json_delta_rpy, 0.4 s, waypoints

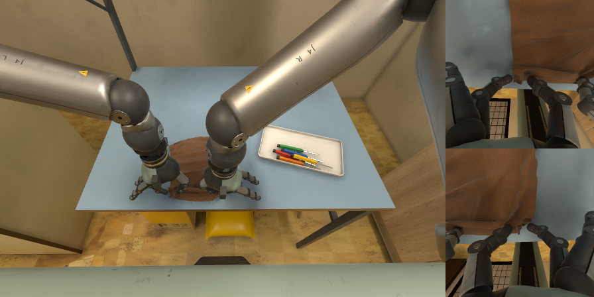R 360 2 26, 6 5 -100, -1 -100 -5, 24, tips 0 -22 145, 23 102 129, 0 20 146, -23 103 129. L 360 145 28, -11 -5 -99, 1 -100 5, 25, tips 0 22 145, 23 -101 130, 0 -20 146, -23 -103 129. Base. Camera 127 0 573, 57 -1 -82, -1 -100 0

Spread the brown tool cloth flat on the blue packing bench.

{"right": {"position": {"x": 80.7, "y": -52.8, "z": 94.4}, "thumb": {"thumb_x": 0.0, "thumb_y": 0.1, "thumb_z": -0.2}, "index": {"index_x": 0.0, "index_y": 0.1, "index_z": -0.1}, "middle": {"middle_x": 0.0, "middle_y": 0.2, "middle_z": 0.1}, "ring": {"ring_x": 0.0, "ring_y": 0.1, "ring_z": -0.5}}, "left": {"position": {"x": 85.0, "y": 53.7, "z": 94.3}, "rotation": {"roll": -0.4, "pitch": -6.0, "yaw": -0.3}, "grip": 0.19, "thumb": {"thumb_x": 0.0, "thumb_y": 0.1, "thumb_z": 0.2}, "index": {"index_x": 0.0, "index_y": -1.7, "index_z": -1.6}, "middle": {"middle_x": 0.0, "middle_y": -0.3, "middle_z": 0.2}, "ring": {"ring_x": 0.0, "ring_y": -0.1, "ring_z": -0.1}}, "base": {"forward": 0.0, "left": -0.1, "turn_left": 0.0}}
